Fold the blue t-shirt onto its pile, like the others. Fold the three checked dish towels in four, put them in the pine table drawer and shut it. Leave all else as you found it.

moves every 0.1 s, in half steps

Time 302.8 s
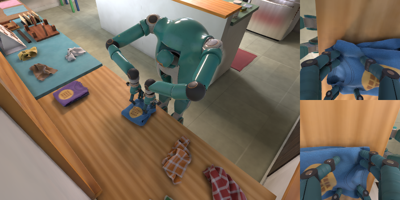C547 R473740467504600496563500577043t500469645i512530647m488530647e433669532 L497740447496600504437501423043t500531646i512470647m488470647e551650400

hold
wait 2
R500502500 L500502500
R501504498 L500504500
R501504498 L500506500t500500499
R500504500
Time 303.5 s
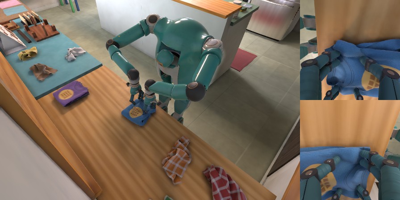C547 R473740467504600496563500577043t500469645i512530647m488530647e433670532 L497740447496600504436501423043t500531645i512470647m488470647e551651401

R500504500i500501499 L500504500
R500504500 Lt500501500
R500504500t500499500 L500504500
R500504500i500501500 L500504500
R500504500 L500506500t500501501
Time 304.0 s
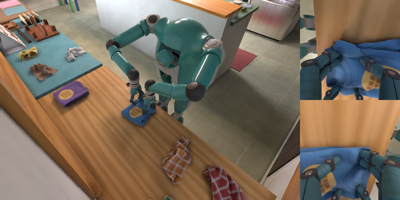C547 R474741467504600496563500577044t500469645i512530646m488530647e434670532 L497741447496600504436501423043t500531645i512470647m488470647e551651401

R498504499i500501501
R498506499t500504499i500499500m500497499 Lt500497500i500503499m500504499
Rt500514497i500491499m500489498 Lt500488497i500511497m500511497
Rt500522493i500484496m500483495 L498506499t500479494i500517496m500517496
R498504499t500521493i500483496m500482495 Lt500481494i500515496m500515496
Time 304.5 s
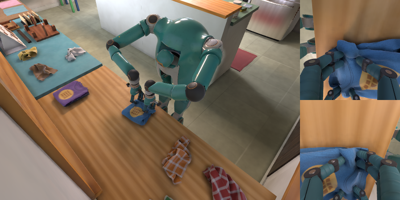C547 R474742467504600496563500577017t500485641i512520644m488518644e434670532 L496741446496600504437501423019t500517642i512481644m488482644e551652401

R498504499t500510497i500490498m500489498 Lt500491498i500508499m500508499
Rt500500502i500497501m500497501 Lt500499502i500503501m500502501
R498504499t500496504i500500502m500501503 L500504500t500503503i500501502m500500502
Rt500496503i500501502m500502502 Lt500503502i500500501m500499501
R500506500m500502502 Lt500503502i500500501m500499501
Rt500497502 L501506498t500503502
Rt500497502i500502501 Lt500504502i500499501m500498501
